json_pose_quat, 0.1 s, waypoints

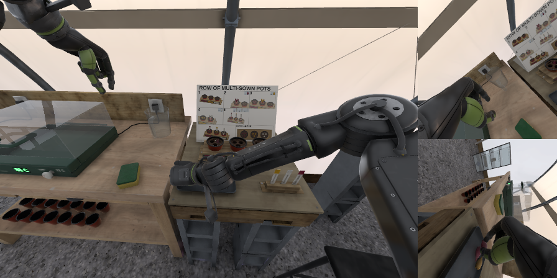R 441 110 42, 65 6 -76, -9 100 0, 3, tips 15 34 124, 16 59 125, 7 44 69, -10 41 61, -22 40 56. L 508 324 348, 0 0 -100, -100 0 0, 12, tips 15 -28 125, 15 -66 125, 6 -44 74, -10 -40 66, -22 -39 59. Base. Camera 112 5 461, 81 5 -59, 6 -100 0
{"right": {"position": [0.441, 0.110, 0.042], "rotation": [0.347, -0.043, 0.937, 0.014], "gripper": 0.003, "thumb": [0.015, 0.034, 0.124], "index": [0.016, 0.059, 0.125], "middle": [0.007, 0.044, 0.069], "ring": [-0.010, 0.041, 0.061], "little": [-0.022, 0.040, 0.056]}, "left": {"position": [0.508, 0.324, 0.348], "rotation": [0.001, 0.707, -0.707, 0.000], "gripper": 0.012, "thumb": [0.015, -0.028, 0.125], "index": [0.015, -0.066, 0.125], "middle": [0.006, -0.044, 0.074], "ring": [-0.010, -0.040, 0.066], "little": [-0.022, -0.039, 0.059]}, "base": [0.000, 0.000, 0.000]}

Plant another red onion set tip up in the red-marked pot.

{"right": {"position": [0.450, 0.106, 0.065], "rotation": [0.275, 0.046, 0.960, -0.014], "gripper": 0.000, "thumb": [0.016, 0.039, 0.123], "index": [0.017, 0.055, 0.124], "middle": [0.007, 0.044, 0.070], "ring": [-0.010, 0.042, 0.060], "little": [-0.021, 0.041, 0.055]}, "left": {"position": [0.508, 0.323, 0.349], "index": [0.014, -0.066, 0.125]}, "base": [0.000, 0.001, -0.001]}
